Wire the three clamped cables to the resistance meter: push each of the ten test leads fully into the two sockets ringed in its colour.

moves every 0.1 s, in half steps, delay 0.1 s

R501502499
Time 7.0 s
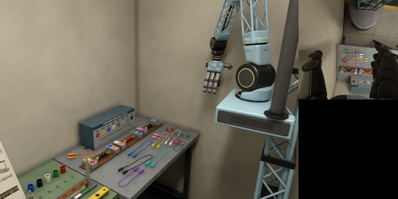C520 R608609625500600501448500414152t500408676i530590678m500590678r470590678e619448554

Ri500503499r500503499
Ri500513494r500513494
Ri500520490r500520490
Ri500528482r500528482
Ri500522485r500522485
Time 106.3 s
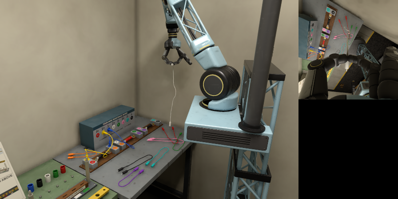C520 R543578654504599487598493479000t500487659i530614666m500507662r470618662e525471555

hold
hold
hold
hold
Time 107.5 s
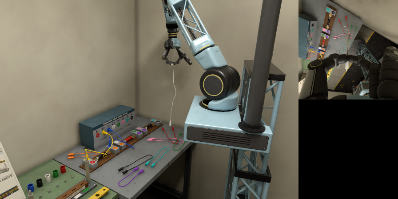C520 R543578654504599487598493479000t500487659i530614666m500507662r470618662e525471555

hold
hold
hold
hold
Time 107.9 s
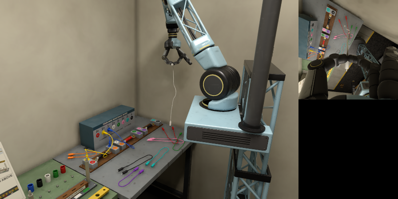C520 R543578654504599487598493479000t500487659i530614666m500507662r470618662e525471555

R497500497500478503500
R496500493500456506500
R495500488500446508500
R492500485500444508500
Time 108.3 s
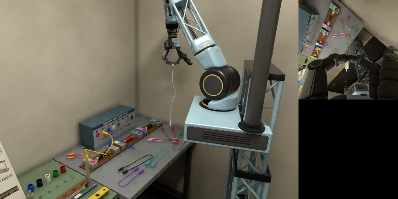C520 R542578653505599487600495494000t500487659i530614666m500507662r470618662e527470554

R490500482500446508500
R490500480500446508500
R488502475498446507500
R487502474500444506500
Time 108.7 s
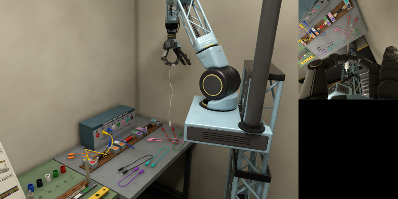C520 R540578649503599489592501539000t500487659i530614666m500507662r470618662e533466551

R483502472500446506500
R483500469500446508500
R483502467498446507500
R483502467500444506500
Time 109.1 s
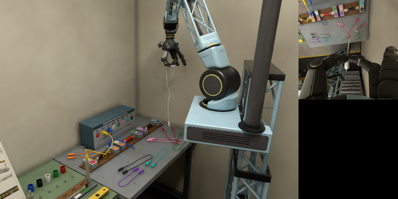C520 R537579643503599490569505573000t500487659i530614666m500507662r470618662e537461546

R480502466500444506500
R480502466498446507500
R486502470498446507500
R487502471500444506500
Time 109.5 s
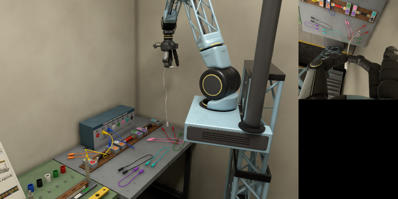C520 R533579636503600491534508594000t500487659i530614666m500507662r470618662e542458541

R483502472500444506500
R483502469500446506500
R484502471500446506500
R486500472500444506500
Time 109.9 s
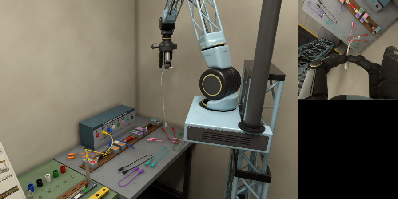C520 R529580630502600492493508599000t500487659i530614666m500507662r470618662e547455537

R486502472500444506500
R484502474500446506500
R484502474498446504500
R484502474500444503500
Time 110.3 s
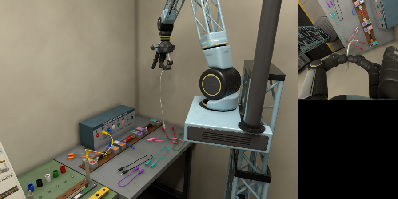C520 R526580624502600494453506588000t500487659i530614666m500507662r470618662e551453533

R486502472501444504500
R484500471500444506500
R487502471498444504500
R486502472500446503500
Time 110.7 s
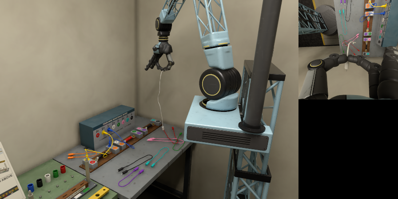C520 R523581618501600494421505561000t500487659i530614666m500507662r470618662e554451530

R482502471500446503500
R482502468500444503500
R483502467501444504500
R483502467501444504500
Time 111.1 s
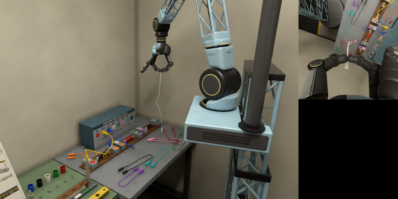C520 R520581612502600496403503525000t500487659i530614666m500507662r470618662e556450527

R482502465500446503500
R482502468500446503500
R483502472500444503500
R486502475501444501500
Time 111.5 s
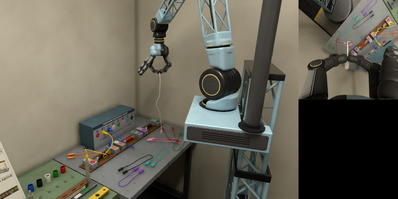C520 R516582605501600497401501484000t500487659i530614666m500507662r470618662e559448523

R488502475501446501500
R488502478500446503500
R490500482500446503500
R491506487501446501500
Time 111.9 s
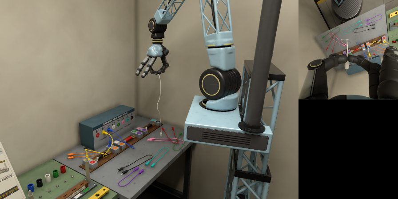C520 R513582600501600498416500446000t500487659i530614666m500507662r470618662e560448520

R482526492500446503500
R470550500499450501500
R457576512497468503500
R449594522493488504500
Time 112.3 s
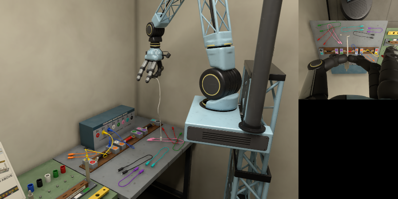C520 R508590599500600498442499419000t500487659i530614666m500507662r470618662e558449523

R448604523490498504500
R446606524490500504500
R446606524490498504500
R446608524490498504500e433568593
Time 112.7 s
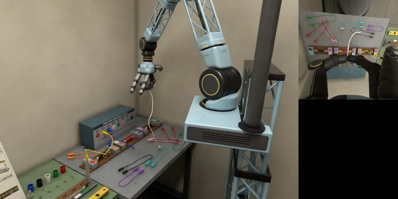C520 R497611604499600491445492417000t500487659i530614666m500507662r470618662e544457542

R446608524488500505500i500506495m500491495r500499501e437574592
R446608524488500505500t500506496m500490494r500498502
R446606524488500505500
R445608526488500505500t500507495i500504497m500489493r500497502
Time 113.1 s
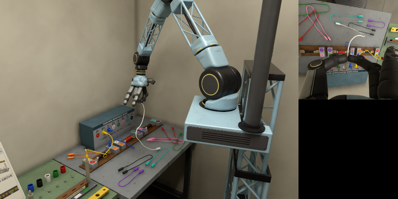C520 R487631608497599483446484417000t500487659i530615665m500507662r470618663e530473561

R445608526488502505500
R445608526488502505500t500508495i500502498m500487492r500498502
R446606524490500507500e464606570
R446606524490500507500t500509494m500486491r500498502e464608562
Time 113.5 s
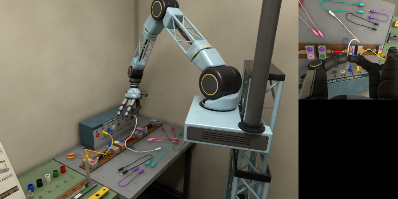C520 R474657614495596473447474419000t500487659i530618663m500507661r470615665e521494579

R445606526491500505500i500497502m500485491r500501499
R445602528493502504500t500510494i500495504m500485490r500503498
R445588528494502503500i500494504m500484490r500502498
R448570529497502503500t500511493m500483489r500499500
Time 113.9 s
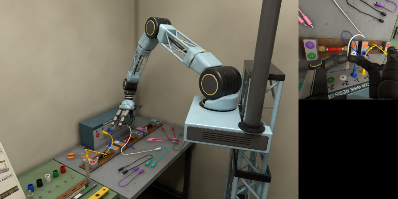C520 R464676619493594466448468421000t500487659i530616664m500507661r470615665e513518591

R455546527
R465528524t500512493i500498501m500482488r500495503
R479512516t500512492m500481487r500495503
Rt500513492i500498502r500495503
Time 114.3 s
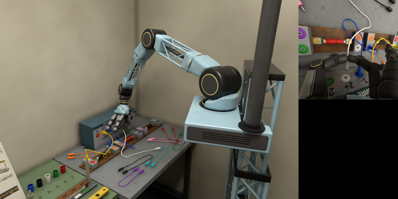C520 R453687625492593465448466422000t500487659i530610668m500507661r470612666e508533595

hold
Rt500510493m500484489
Rt500508495i500499500m500487492r500501500
Rt500506497i500502498m500491495r500503499
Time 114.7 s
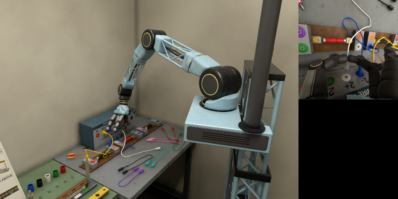C520 R453688625491593465448466422000t500487659i530609669m500507661r470609668e508534595

Rt500505497i500504497r500504498
Rt500506496i500505497r500503498
Ri500504498m500490494r500502498
hold
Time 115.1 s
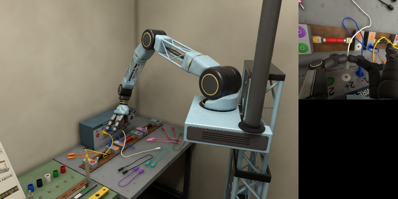C520 R453688625491593465448466422000t500487659i530613666m500507662r470613666e508534595

Rt500508495m500488493
R494496505501500501500i500502498m500488492
R488492511500500503500
R487492512t500509494m500486491r500499501
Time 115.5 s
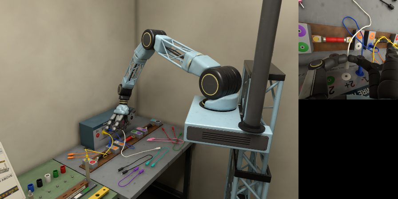C520 R452687626491593466448466422000t500487659i530615665m500507662r470614665e508534595

R490498509i500498501
R491500505t500510494i500496503m500485490r500498502
R493500504
R493500504t500511493i500496502m500483489r500498501
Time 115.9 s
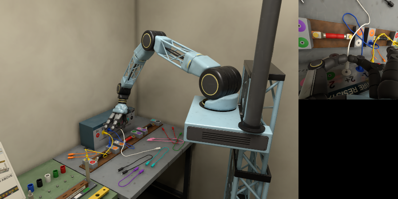C520 R450686627490593465448465422000t500487659i530614665m500507662r470613666e508535595

R496500504
R496498504i500498501m500482488r500498501
R497496503t500512492i500499501m500481487r500498501
R496496501
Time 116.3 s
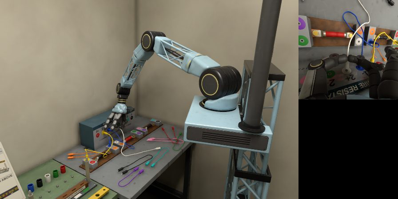C520 R449686628490593465448465422000t500487659i530610667m500507662r470611668e508536595

R494494503t500513491i500498502m500480486r500498501
hold
R497496503501500501500t500514491i500498501m500478485r500498501
R499498501
